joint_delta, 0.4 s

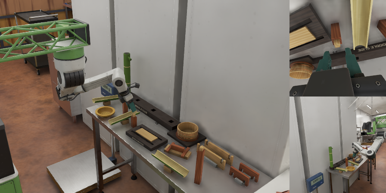R joints -83 53 89 123 -49 -90 155, 732 77 143, 37 -5 -93, 12 99 0, 35. Torso joints 507. Camera -197 -1295 1048, 54 72 -45, 80 -60 1

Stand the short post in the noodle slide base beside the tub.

R505498508482503511510500
